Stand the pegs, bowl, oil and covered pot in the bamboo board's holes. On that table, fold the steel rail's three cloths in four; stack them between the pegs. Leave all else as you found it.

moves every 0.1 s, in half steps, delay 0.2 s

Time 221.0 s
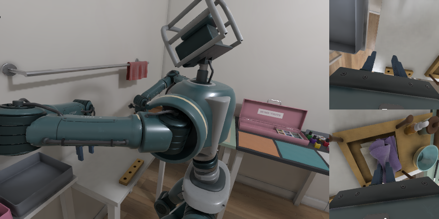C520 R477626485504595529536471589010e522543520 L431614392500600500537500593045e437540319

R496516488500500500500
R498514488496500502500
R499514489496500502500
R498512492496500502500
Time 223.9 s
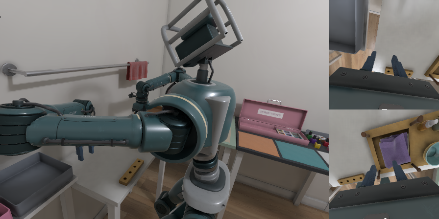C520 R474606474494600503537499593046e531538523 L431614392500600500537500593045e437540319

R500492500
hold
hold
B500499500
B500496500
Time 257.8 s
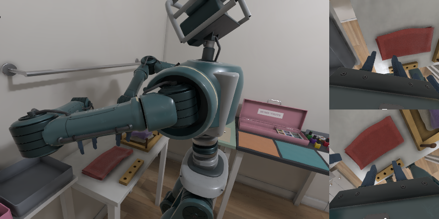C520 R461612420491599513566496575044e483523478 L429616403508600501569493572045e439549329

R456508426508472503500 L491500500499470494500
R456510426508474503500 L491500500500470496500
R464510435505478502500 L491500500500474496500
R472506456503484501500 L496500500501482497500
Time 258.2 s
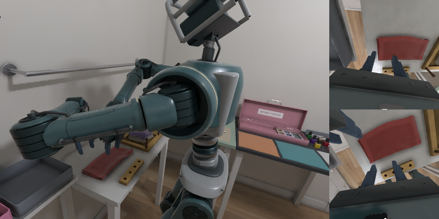C520 R452614405488598515549492587044e478527461 L427616403512599503550491586045e439550329

R486504478501490502500e499516480 L498500501e501500497
L500500500500498500500
hold
hold
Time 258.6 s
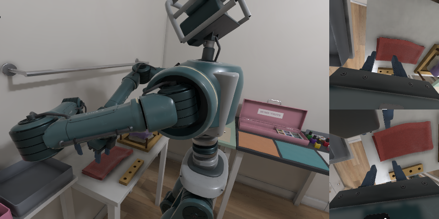C520 R447616395485597517538490592044e477530450 L425616403513599506538490592045e439550329

hold
R500508500e500510500 L500508500e500510500
R500524500e500526500 L500524500e500526500
R500542500e500542500 L500542500e500540500
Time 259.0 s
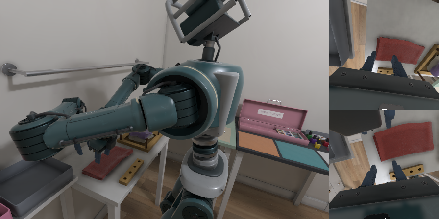C520 R447616395484597517537490592044e477531451 L425616403513599505538490592045e439550329

R498552501e501548497 L498552501e501548502
R500552500e501548497 L498552501e501546502
R500546500e499544498 L500546500e500542500
R500544500e500544500 L502544499e500544500
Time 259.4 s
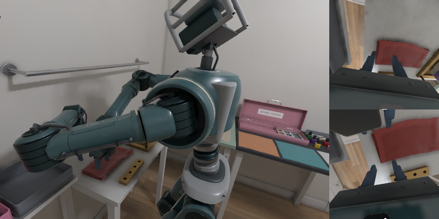C520 R446625395484597517537490592044e477539450 L425625403514599505538490592045e439558329

R500536500e500540500 L500536500e499542498
R500522500e499528503 L500524500e499532498
hold
R500500500
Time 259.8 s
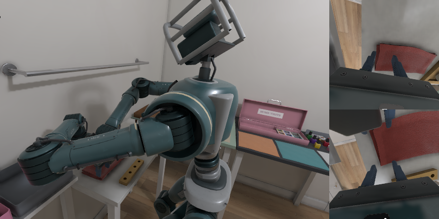C520 R447634395484597517537490592044e477548450 L425634403513599505538490592045e439567329

L500498500
hold
hold
R500508500 L501510497500500500504
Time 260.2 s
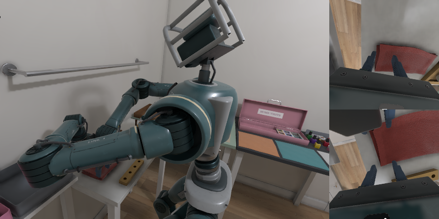C520 R446634395484597517537490592044e477549451 L425634403513599505538490592045e439568329

R499516503 L500518496
R497526504e501528502 L499526494
R497530504e502540504 L501530493500498500500
R497528504502500499500e504534503 L502530495
R499522503 L501526497
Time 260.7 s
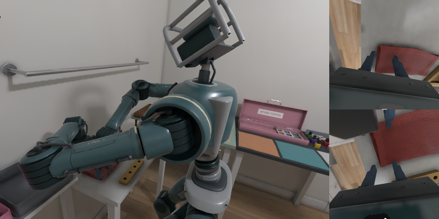C520 R446637395484597517537490592044e477552451 L425637403513599505538490592049e440570329

R500518500 L500520500
R500518500 L500518500
R498514501 L498514501
R500510500e503516505 L500512500
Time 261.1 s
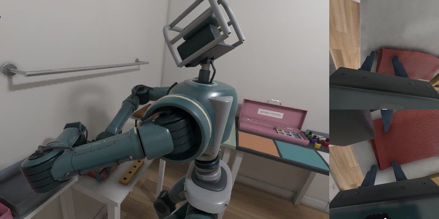C520 R446642395485597517537489592044e478557451 L426642402514599505537490592049e440572329

R500506500e504522507
Re504520507 L500504500
R500506500
hold
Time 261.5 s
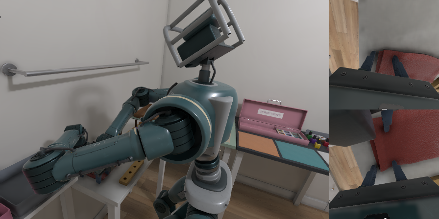C520 R446644396485597517537489592044e478560451 L426644402513599506537490592049e441573329

hold
R501506502500500500495 L501504502500500500495
R502506504 L503504505
R503506505 L504504507
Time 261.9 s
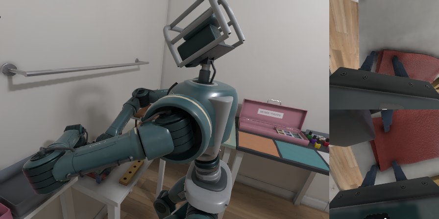C520 R446644396485597517537490592044e478561451 L426645402513599506537490592049e441573329

R505506509502500499495 L504504507501500497495
R506506511 L504504507
R504506512503500496495 L503504505500500500495
R504506512 L504504507
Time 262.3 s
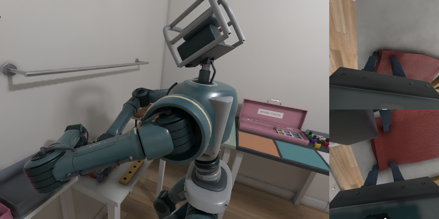C520 R446644396484597516537491592035e478561452 L426645403514599506537489592039e441573330

R504504512502502499495 L503504505498500501495
R504504512 L503504505
R503504510502500499495 L503504505499500498495
R502504508 L503504505
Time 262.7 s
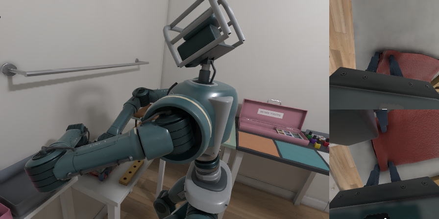C520 R447644397484597517538490592026e478561454 L426645404513599506537490592029e441573331

R502504508502500499495 L503506505500500500495
R502504508 L503506505
R504504507500500500495 L503506505500500500495
hold
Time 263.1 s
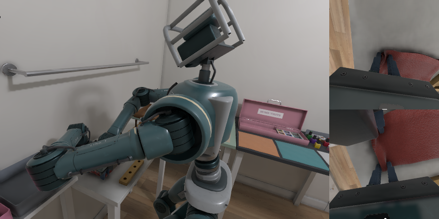C520 R447644399484597517538490592018e478561454 L427645405513599506537489592019e440574332

R502504504499500498495 L500506500497500499495
hold
L499506498500500500497
L499506498500500500500
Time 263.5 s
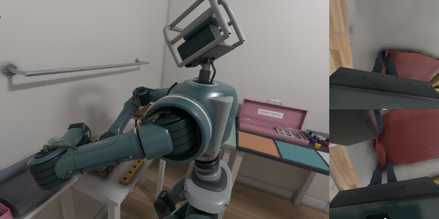C520 R447644399484597517537490592014e478560455 L427644406514599506537489592011e440574332

R501504502502500499496
R501502502502500499505 L499506498
R501498502 L499500498498500501497
R502492504 L498494501
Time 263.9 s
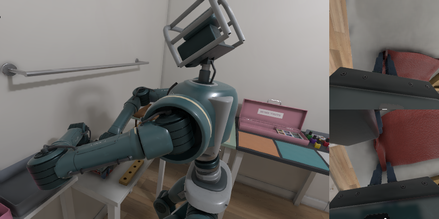C520 R447644399484597518537489592014e478560455 L427644406514599506537489592009e440574332

R504484507 L500486504
R506476511 L502478508
R507472512 L504474512498500501497
R507472514497500499500 L504472516496500502505
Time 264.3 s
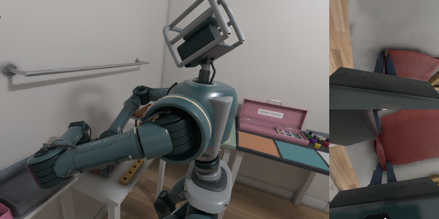C520 R448642400485597518537489592014e478559456 L428642407514599506537490592006e440573333

R509470520496500500500 L506468520496500502500
R510470524496500500500 L509468525496500502500
R511470526496500502500 L512470527496500502500
R512472527496500502500 L513472529496500502500
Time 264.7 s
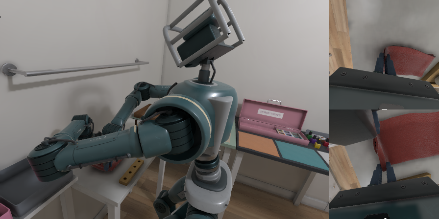C520 R449635404484598516537491592014e478555462 L429636410513599503537492592006e439571335

R513476529495500503500 L511474530495500503500
R512480532494500501500 L512480532494500501500
R512484532494500501500 L512484532494500501500
R512486532494500501500 L512484532495500503500
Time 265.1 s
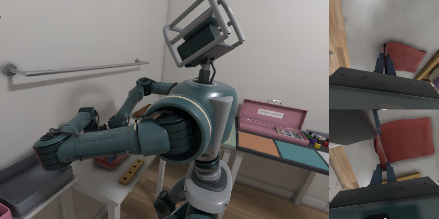C520 R452630410482598512537495593014e480551470 L431630417511599500538496593006e438568342

R515486533495500503500 L513486534495500503500
R515488533496500502500 L515490533495500503500
R512494527496500502500 L512494527
R508498519 L508496519496500502500
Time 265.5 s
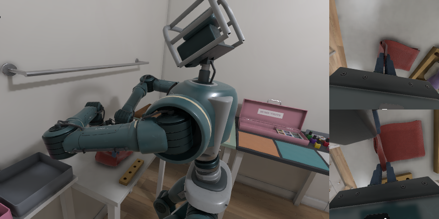C520 R455626417481598508537500593014e483548480 L434627424510599496538500593006e438566350

hold
hold
R500500500
L500500500
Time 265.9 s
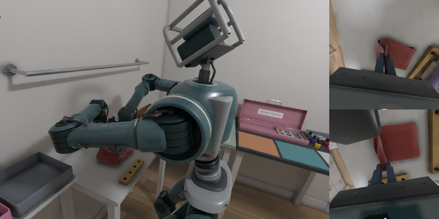C520 R456626420480598507537501593014e486547485 L435626427509599494537502593006e438566356

R502500504 L502500504
R506500511497500499500 L504502512
R509502520496502500500 L509504520496500502500
R513506529492502502500 L513506529495500503500
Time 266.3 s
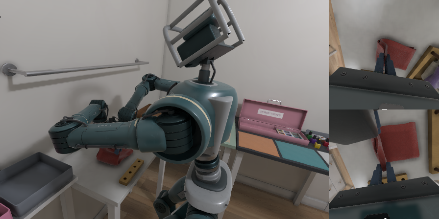C520 R456626421480598507537501593014e486547485 L436626427509599494537502593006e438566356

R516510535493500504500 L516508535493500504500
R516512535493500504500 L514512535493500504500
R515512533492500502500 L513512534493500504500
R511514530492500502500 L513514529494500501500
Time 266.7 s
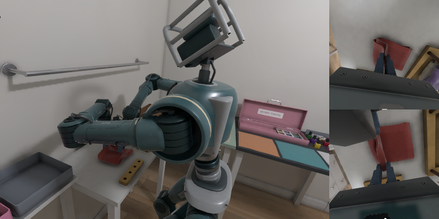C520 R459627427479598502538506592014e490548493 L438628433507599490537507593006e440566363

R510516528492500502500 L512516527495500503500
R511520526495500503500 L511520526495500503500
R511520526495500503500 L510522524495500503500
R509522522495500503500 L509524522494500501500
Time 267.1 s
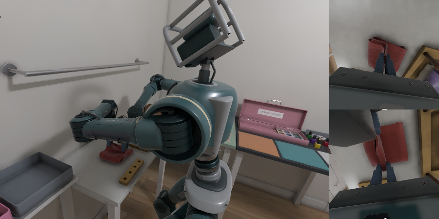C520 R462630433477597497538512592013e496550501 L441631440505599486537511592006e443566372

R509524522494500501500 L509522522495500503500
R509522520494500501500 L509520520495500503500
R507518517495500503500 L507520517495500503500
R506516515496500502500 L506518515495500503500
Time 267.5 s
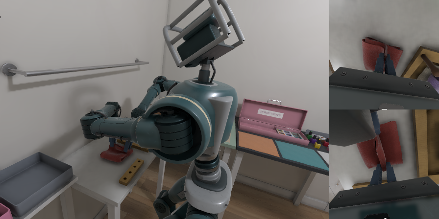C520 R464635438475597493537517591013e502552506 L443635444504598482537516592006e448568380

R505514513496500502500 L505514513495500503500
R504510512496500502500 L503510510
R503508505 L503508505
L501504502
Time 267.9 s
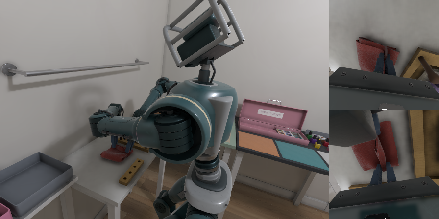C520 R465639441474596490537520591013e506555510 L444639448502597478537520591006e452569386

hold
hold
R501500502500500500530 L501500502500500500538
R500500504 L502500504
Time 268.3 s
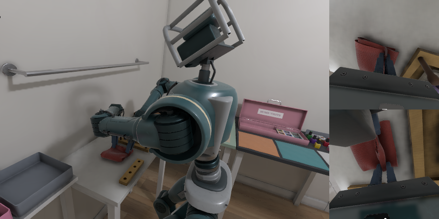C520 R465639442473596489537521591013e507555511 L444639448502597478537520591006e453570387

R502498508504500498500 L502500508502500499500
R504498512505500497500 L503498510505500497500
R507496512507500496500 L504496512507500496500
R507496512508500498500 L503494510507500496500
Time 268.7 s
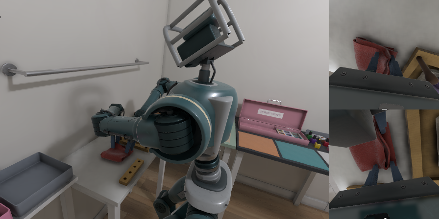C520 R465639443474596490537519591038e507555511 L445639449503598479537519591034e453570388

R504492507508500498500 L502492508508500498500
R500480504510500497500 L500482504508500498500
R498468501509500495500 L498472501508502498500
R498458496507500496500 L495460498507500496500
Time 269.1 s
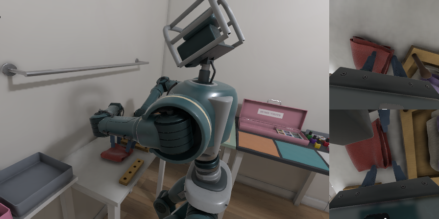C520 R467638445476597496537513592043e507553511 L445638451505599484537513592044e452570387

R496458493507500496500 L495456496505500497500
R493466488508500498500 L492462484505500497500
R492478484510500497500 L488474468505500497500
R489484479509500495500 L477484444505500497500
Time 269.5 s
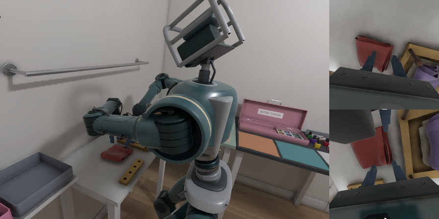C520 R466629444479598501537507592043e504548509 L445630450507599489538508592044e449567383

R487486475509500495500 L471488425505500497500
R484490474508500498500 L464488410505500497500
R484494474508500498500 L463488404504500500500
R485498476508500494500 L465488408504500500500
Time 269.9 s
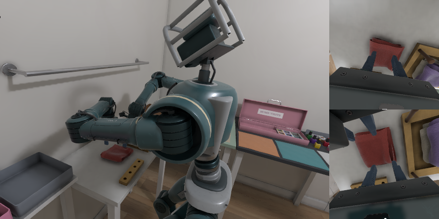C520 R463626439481598508538500593043e498545503 L440626438509599493538503593044e442565370

R483500477508502489500 L469486412503500501500
R480502479507502487500 L475484418502500504500
R476502481505502488500 L479480423503500505500
R473504483505500488500 L486476422503500505500
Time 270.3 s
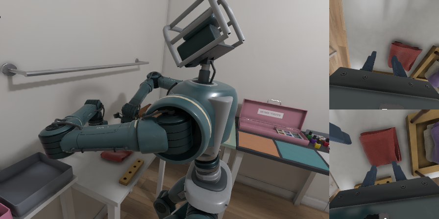C520 R460625434487598513538493592043e491545495 L433624418508600496538500593044e437564348

R469504485508500489500 L490476421501500506500
R467506486508500489500 L496474423502500508500
R466508486505502488500 L499474426502500508500
R471508488504502491500 L501478438
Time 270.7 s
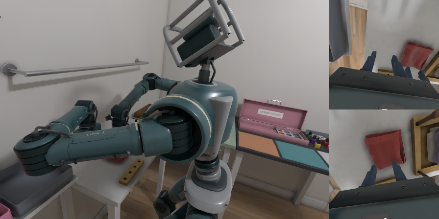C520 R454626431495598518538485591043e486546486 L430619402503600498538500593044e437561330

R477506492503500494500 L501484454499500503500
R486504496 L501490477
hold
hold
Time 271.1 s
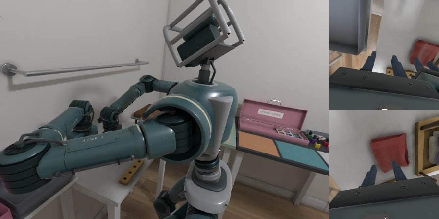C520 R448628429502598521537480591043e483548479 L430614390500600499538501593044e440559317

hold
R498512501500500500503
R496524502
R494536501
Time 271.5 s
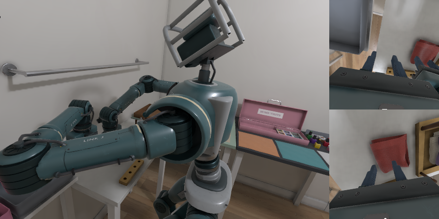C520 R448628429501598521537480591043e483549479 L430614390500600499538501593044e441558316

R492542502503500501500
R496540500
R497532499
R498528501
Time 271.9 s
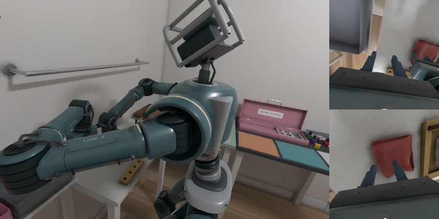C520 R447636429502597522537479590046e482553477 L430614390500600499538501593044e441558316

R500524500
R500520500
R500516500
R500510500
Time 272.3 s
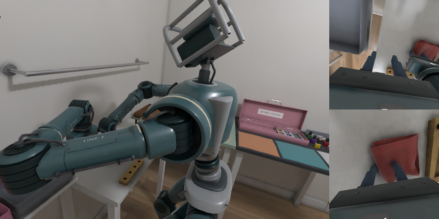C520 R447641429501597522537479590046e482556475 L430614390500600499538501593044e441558316

R500506500
hold
hold
hold
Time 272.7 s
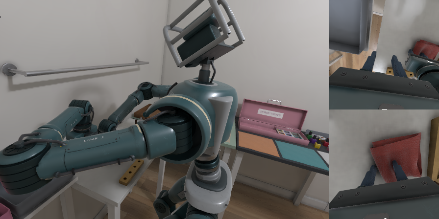C520 R447643429501597523537479590047e482558475 L430614390500600499538501593044e441558316

R502502504498500501495
R501502506
R501502506500500500495
R503502505
R503500505500500500495
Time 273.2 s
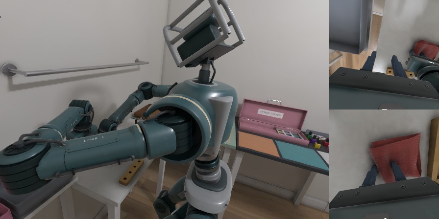C520 R447643430501597522537479590038e482557475 L430614390500600499538501593044e441558316

R502502508
R503502505497500499495
R504502507
R503500505500500500495
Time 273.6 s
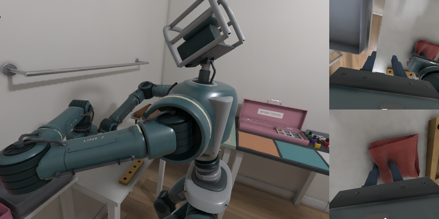C520 R447643431501597523537479590029e482557476 L430614390500600499538501593044e441558316

R504502507
R504502507500500500495
R504502507
R503502505500500500495
